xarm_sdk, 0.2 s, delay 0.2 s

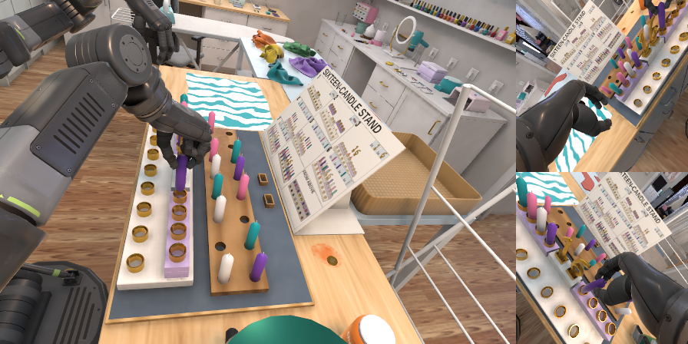R 492 -82 168, -1 0 -100, 91 42 0, 12, tips 15 33 124, 25 60 125, 6 59 126, -10 43 56, -22 42 51. L 406 294 217, 0 0 -100, -91 42 0, 28, tips 15 -25 125, 24 -68 126, 6 -68 125, -10 -41 66, -21 -40 59. Base. Camera 492 -510 508, 26 74 -62, 96 -17 20
right.set_servo_cartesian([491.9, -82.4, 168.2, -179.7, -0.3, 115.0])
right.set_gripper_position(103)
right.move_thumb(14.8, 33.0, 124.1)
right.move_index(24.5, 60.1, 125.3)
right.move_middle(5.9, 59.2, 125.6)
right.move_ring(-10.4, 43.1, 55.7)
right.move_little(-21.9, 41.7, 50.9)
left.set_servo_cartesian([406.5, 293.8, 217.2, -179.8, 0.1, -114.8])
left.set_gripper_position(252)
left.move_thumb(14.5, -25.0, 124.7)
left.move_index(23.9, -68.5, 125.7)
left.move_middle(5.8, -68.3, 125.4)
left.move_ring(-10.1, -40.7, 66.2)
left.move_little(-21.1, -39.5, 59.2)
base.move(0.0, 0.0, 0.0)

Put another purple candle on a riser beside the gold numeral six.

right.set_servo_cartesian([491.1, -83.5, 149.3, -181.0, 1.0, 115.0])
right.set_gripper_position(0)
right.move_thumb(15.8, 43.9, 121.1)
right.move_index(22.5, 54.1, 123.3)
right.move_middle(5.6, 52.6, 122.8)
right.move_ring(-10.6, 43.5, 55.4)
right.move_little(-21.5, 41.6, 50.9)
left.set_servo_cartesian([406.4, 293.7, 217.3, -179.8, 0.1, -114.8])
left.set_gripper_position(256)
left.move_thumb(14.7, -25.8, 124.8)
left.move_index(23.9, -68.4, 125.8)
left.move_middle(5.8, -68.5, 125.5)
left.move_ring(-10.1, -40.9, 65.4)
left.move_little(-20.8, -39.5, 59.2)
base.move(0.0, -0.1, 0.0)
